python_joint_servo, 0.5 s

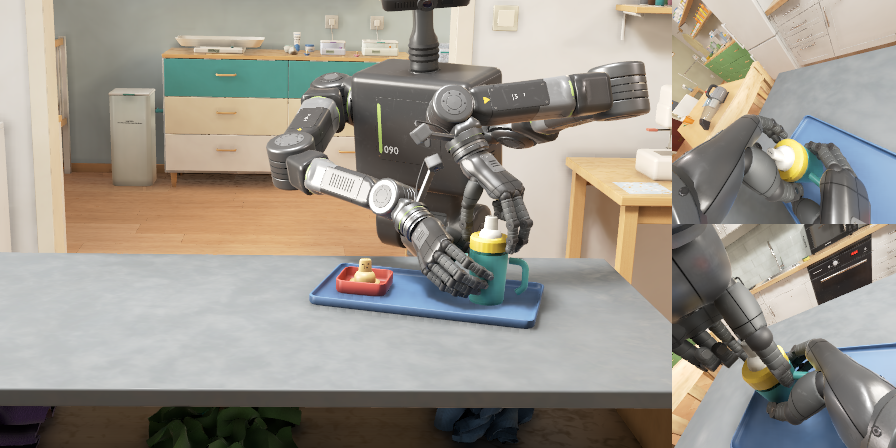R joints 83 -16 -89 60 -128 21 -83, 491 377 55, -27 84 -47, 95 31 0, 53, tips 15 11 124, 21 78 125, 4 79 125, -12 76 122, -28 74 109. L joints 129 55 -118 106 76 -106 126, 488 379 109, 0 0 -100, -14 -99 0, 72, tips 15 -3 124, 23 -90 126, 7 -90 126, -10 -40 66, -22 -39 60. Torso joints 188. Base. Camera 1924 1037 530, -81 -54 -25, -56 83 2
right.servo_j([1.451, -0.273, -1.551, 1.047, -2.241, 0.364, -1.455])
right.gripper.move(0.053)
right.move_thumb(0.015, 0.011, 0.124)
right.move_index(0.021, 0.078, 0.125)
right.move_middle(0.004, 0.079, 0.125)
right.move_ring(-0.012, 0.076, 0.122)
right.move_little(-0.028, 0.074, 0.109)
left.servo_j([2.257, 0.956, -2.054, 1.854, 1.331, -1.850, 2.200])
left.gripper.move(0.072)
left.move_thumb(0.015, -0.003, 0.124)
left.move_index(0.023, -0.090, 0.126)
left.move_middle(0.007, -0.090, 0.126)
left.move_ring(-0.010, -0.040, 0.066)
left.move_little(-0.022, -0.039, 0.060)
torso.move(0.188)
base.move(0.000, 0.000, 0.000)

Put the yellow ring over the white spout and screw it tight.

right.servo_j([1.450, -0.274, -1.552, 1.045, -2.238, 0.363, -1.456])
right.gripper.move(0.038)
right.move_thumb(0.015, 0.034, 0.121)
right.move_index(0.021, 0.066, 0.123)
right.move_middle(0.004, 0.071, 0.124)
right.move_ring(-0.012, 0.074, 0.122)
left.servo_j([2.257, 0.957, -2.055, 1.854, 1.330, -1.847, 2.191])
left.gripper.move(0.045)
left.move_thumb(0.016, -0.016, 0.124)
left.move_index(0.023, -0.080, 0.126)
left.move_middle(0.007, -0.079, 0.125)
left.move_little(-0.021, -0.039, 0.059)
